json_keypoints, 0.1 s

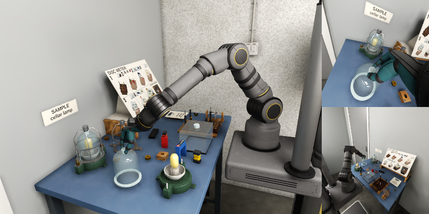R 505 339 140, 21 35 -91, 86 -51 0, 9, tips 13 24 104, 13 53 105, 6 37 53. Base. Camera 89 897 532, 40 -85 -33, -91 -40 -6
{"arm": {"points": [480.4, 297.1, 250.2, 492.8, 346.2, 140.5, 517.5, 331.6, 140.5], "thumb": [13.3, 23.8, 103.8], "index": [12.8, 53.3, 104.9], "middle": [5.7, 36.9, 53.4]}, "base": [0.0, 0.0, 0.000]}

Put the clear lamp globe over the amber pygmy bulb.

{"arm": {"points": [462.8, 291.1, 290.6, 478.9, 337.9, 180.8, 496.1, 327.7, 180.8], "thumb": [14.1, 33.5, 101.2], "index": [14.0, 43.6, 102.1], "middle": [5.7, 37.7, 52.9]}, "base": [0.0, -0.1, 0.000]}
